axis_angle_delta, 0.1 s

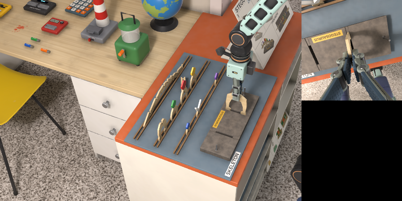R 417 -36 120, 0 0 -100, -1 -100 0, 5. Base. Camera 106 1025 1277, 37 -58 -73, -88 -46 -9

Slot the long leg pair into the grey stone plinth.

position: -0.1 0.0 -0.4; gripper: 0.1
base: 0.0 0.0 0.0
